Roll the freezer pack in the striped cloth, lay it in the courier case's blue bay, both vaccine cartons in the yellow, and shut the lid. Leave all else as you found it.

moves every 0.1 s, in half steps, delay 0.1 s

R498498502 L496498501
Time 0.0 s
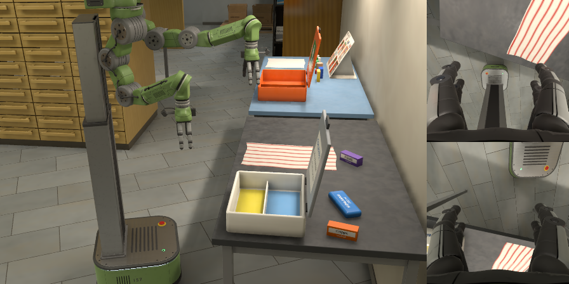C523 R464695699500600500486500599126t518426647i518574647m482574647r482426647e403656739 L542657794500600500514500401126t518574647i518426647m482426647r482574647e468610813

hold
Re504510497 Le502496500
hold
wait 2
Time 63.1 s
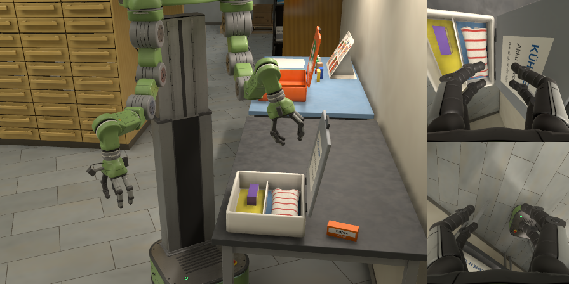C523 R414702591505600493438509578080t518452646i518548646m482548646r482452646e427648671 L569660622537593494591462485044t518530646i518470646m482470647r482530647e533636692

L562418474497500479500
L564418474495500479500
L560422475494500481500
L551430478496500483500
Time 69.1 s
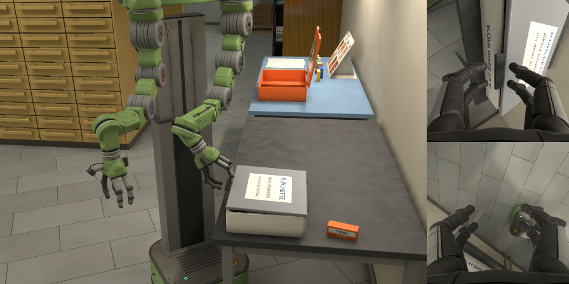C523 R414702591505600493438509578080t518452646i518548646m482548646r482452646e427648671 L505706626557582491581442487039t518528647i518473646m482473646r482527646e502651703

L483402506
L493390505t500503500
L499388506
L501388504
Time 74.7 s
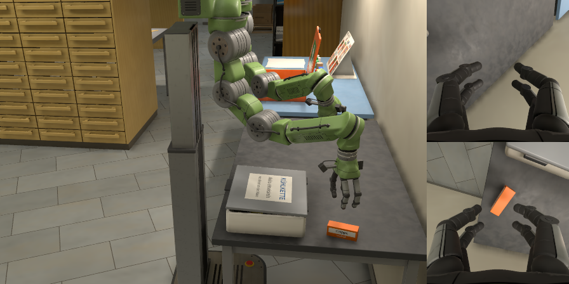C523 R602699575502600498498502600056t518464647i518536647m482536647r482464647e540651622 L613668660537582543554443562056t518536647i518464646m482464646r482536646e549637697

R505504511504570502500
R504512513504564501500
R502542512502540500500
R501570510500516500500
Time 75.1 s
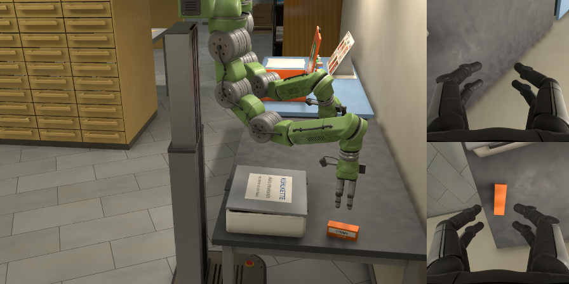C523 R604703577500600500539500592056t518464647i518536647m482536647r482464647e541653622 L613668660537582543554443562056t518536647i518464646m482464646r482536646e549637697

R501558506
R499530504
R498510502
hold
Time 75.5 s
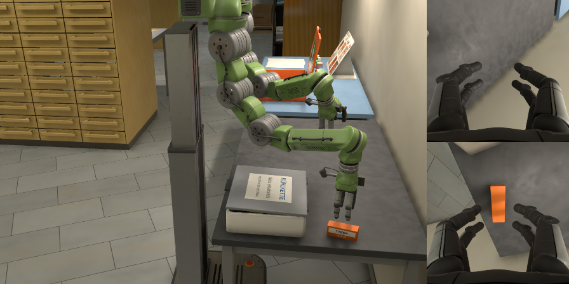C523 R604712578500600500541500591056t518464647i518536647m482536647r482464647e541655623 L613668660537582543554443562056t518536647i518464646m482464646r482536646e549637697

hold
hold
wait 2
R499500504
R498502504
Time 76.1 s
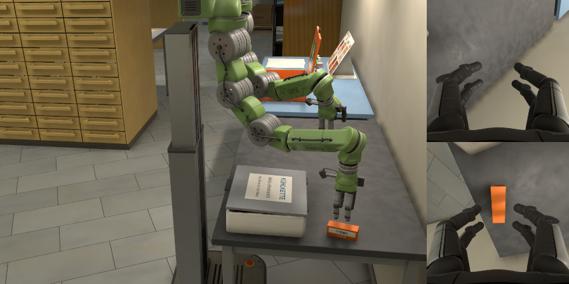C523 R604712578500600500541500591056t518464647i518536647m482536647r482464647e541655623 L613668660537582543554443562056t518536647i518464646m482464646r482536646e549637697

hold
R498498502
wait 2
R500528502t500501500i500499500m500499500r500501500
R500560500t500505499i500493499m500493499r500507499
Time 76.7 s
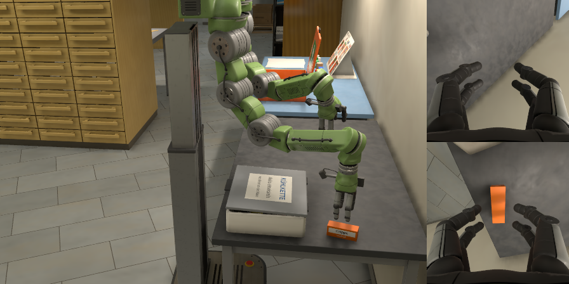C523 R604713578500600500541500591056t518464647i518536647m482536647r482464647e541656623 L613668660537582543554443562056t518536647i518464646m482464646r482536646e549637697

R498572502t500503500i500498500m500498500r500502500
R500562500t500503499i500496499m500496499r500504499
R498542502t500507499i500491499m500491499r500509499
R498520502t500505500i500496500m500495500r500505500
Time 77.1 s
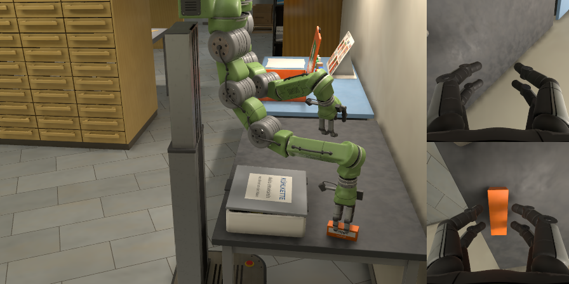C523 R604727578500600500541500591047t518468646i518531646m482531646r482469646e541657622 L613668660537582543554443562056t518536647i518464646m482464646r482536646e549637697

R498506504t500508501i500492501m500492501r500508501
Rt500507501i500494501m500494501r500506501
Rt500503499i500495499m500494499r500506499
Rt500505498i500490497m500489497r500511497
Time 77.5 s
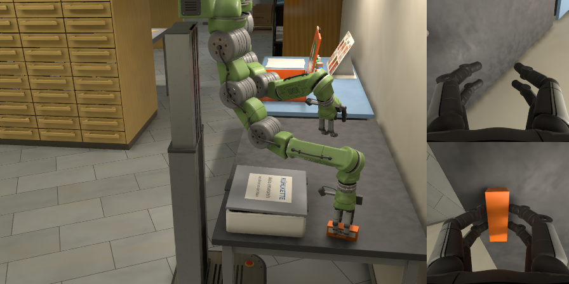C523 R604729578500600500541500591032t518476647i518524647m482524647r482476647e541657622 L613668660537582543554443562056t518536647i518464646m482464646r482536646e549637697

hold
Ri500492498m500491497r500510497
R498492502
R498462502
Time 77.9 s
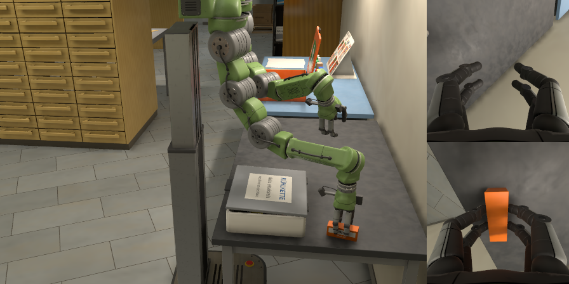C523 R604728578500600500541500591031t518476646i518523646m482523646r482476647e541657623 L613668660537582543554443562056t518536647i518464646m482464646r482536646e549637697

R498430502
R498412502
R498410502
R500410502
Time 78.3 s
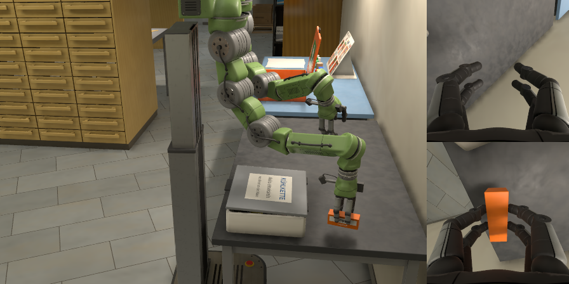C523 R604712578501600500541500591031t518476646i518523646m482523646r482477647e541656623 L613668660537582543554443562056t518536647i518464646m482464646r482536646e549637697

R500412502
R500410502
R498418502
R498446502
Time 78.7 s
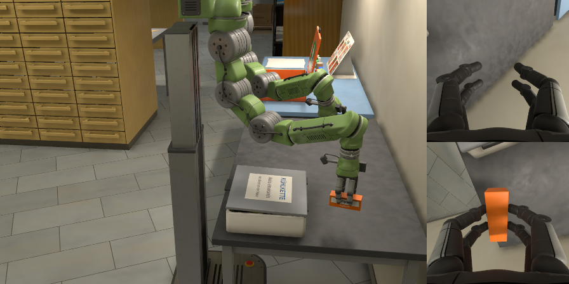C523 R604695578501600500541500591031t518476646i518523646m482523646r482477647e542651622 L613669660537582543554443562056t518536647i518464646m482464646r482536646e549637697

hold
hold
hold
B498499498
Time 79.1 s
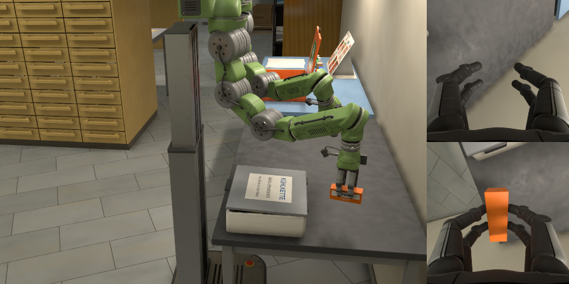C523 R604692578500600500541500591031t518476646i518523646m482523646r482477647e543650621 L613668660537582543554443562056t518536647i518464646m482464646r482536646e549637697

B491497493
B480494485
B469490476
B460487468
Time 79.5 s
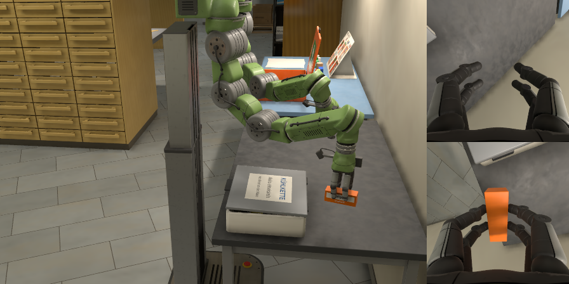C523 R593693572499600500544500590031t518476646i518523646m482523646r482477647e532650618 L606669655538582542557443560056t518536647i518464646m482464646r482536646e542637693

B451485461
B444483456
B439482452
B436481450
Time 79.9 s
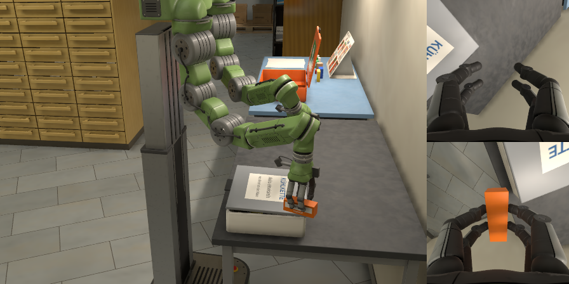C523 R552692556500600500555500583031t518476646i518523646m482523646r482477647e499650610 L574668637544582537563443552056t518536647i518464646m482464646r482536646e518637683

B434481448
R501496506 B434481448
B436481450
B440482452
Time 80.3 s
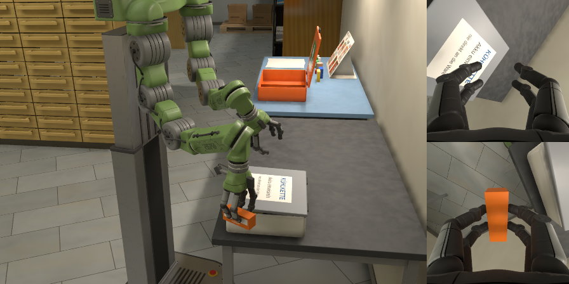C523 R509692546500600500566500575031t518476646i518523646m482523646r482477647e468649606 L541668623548582531570443543056t518536647i518464646m482464646r482536646e495637677

B445483456
B452486462
B460488469
B470491476
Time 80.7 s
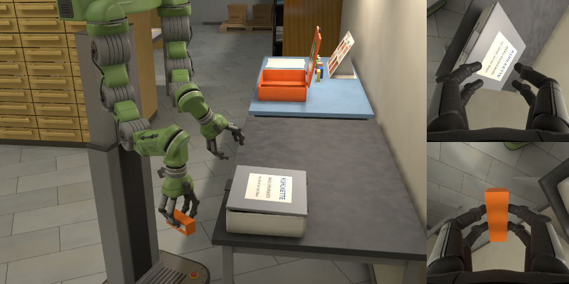C523 R464692542501600500575499566031t518476646i518523646m482523646r482477647e427649607 L506668613552582524574442534056t518536647i518464646m482464646r482536646e464637673

B481493484
B491497492
hold
hold
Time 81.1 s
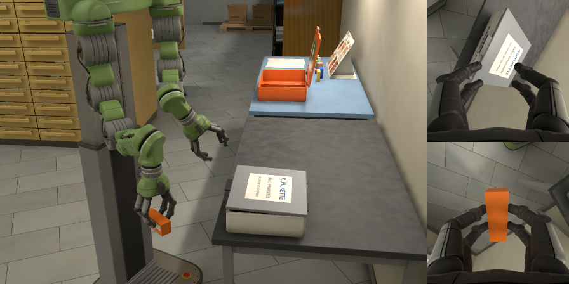C523 R454692542501600500577500564031t518476646i518523646m482523646r482477647e419649608 L498668612553582522576443532056t518536647i518464646m482464646r482536646e458637673

hold
hold
hold
hold
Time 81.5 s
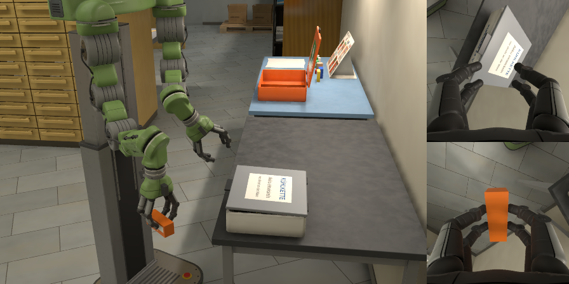C523 R455692542500600500577500564031t518476646i518523646m482523646r482477647e419649608 L499669612553582522576443532056t518536647i518464646m482464646r482536646e458637672

hold
hold
hold
hold
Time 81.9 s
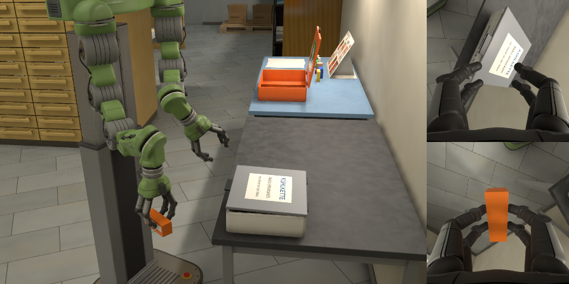C523 R454692542500600500577500564031t518476646i518523646m482523646r482477647e419649608 L499668612553582522576443532056t518536647i518464646m482464646r482536646e458637672

L497526520500516500500t500495500i500504500m500504500r500496500e493528535
L491558537500532500500i500505500m500505500r500495500
L490578547500540500500
L492578547498540500500t500497500i500504500m500504500r500496500
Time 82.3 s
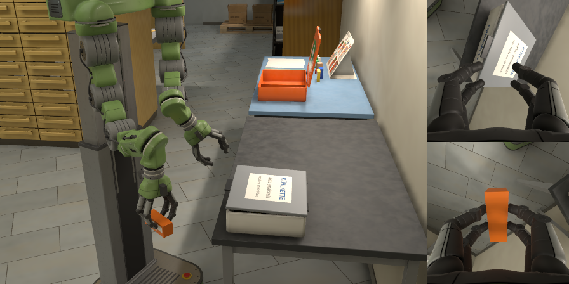C523 R455692542500600500577500564031t518476646i518523646m482523646r482477647e419649608 L498679617556582513580443517047t518531647i518468646m482468646r482532646e457647684

L494580546498540500500t500493498i500509498m500509498r500491498
L494580544500540500500t500500499i500501500m500501500r500499500
L495576540500538498500t500502500
L495566536500532498500r500504501
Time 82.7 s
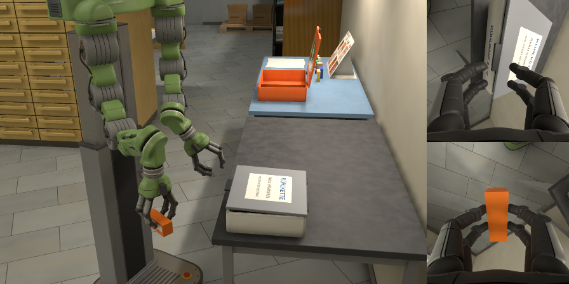C523 R455692542500600500577500564031t518476646i518523646m482523646r482477647e419649608 L497695625557582496582443494042t518529646i518471646m482471646r482528646e455659703

L497544526498522500500
L498522516498512500500
L499506508
L499502504
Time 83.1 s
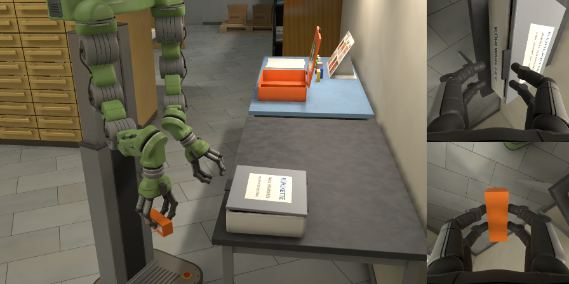C523 R455692542500600500577500564031t518476646i518523646m482523646r482477647e419649608 L497702628557582489580442485044t518530646i518470646m482470646r482530646e454662711

hold
hold
L526526499
L553550497
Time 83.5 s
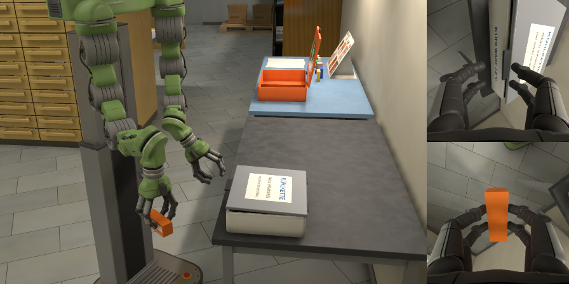C523 R455692542500600500577500564031t518476646i518523646m482523646r482477647e419649608 L499704628557582489580442485044t518530646i518470646m482470646r482530646e455662711

L563542494500500500500
L557518493t500498500i500502500m500502500r500497500
L541504495t500492500i500508500m500508500r500495500
L524494499t500490500i500504500m500504500
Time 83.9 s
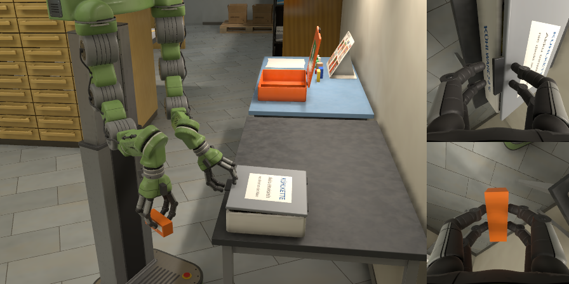C523 R455692542500600500577500564031t518476646i518523646m482523646r482477647e419649608 L510710626556582490581443485039t518528646i518472646m482472646r482528646e457663708

L514474502t500495500i500504500m500504500r500495500
L510450501t500497500i500504500m500504500r500495500
L512438500i500500501m500500501r500495500
L514436500t500497499i500504499m500504499r500497499
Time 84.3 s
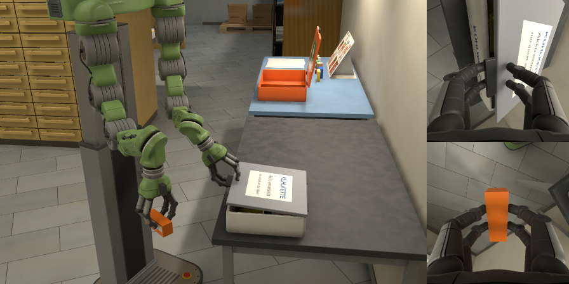C523 R454692542500600500577500564031t518476646i518523646m482523646r482477647e419649608 L513702626556582489581443485029t518521646i518476647m482476647r482522646e458661707

L520430499t500494498i500509497m500509497r500493497
L525424497t500492497i500513495m500513495r500490496
L533420496t500494498
L537420495t500494499i500509498m500509498r500493499
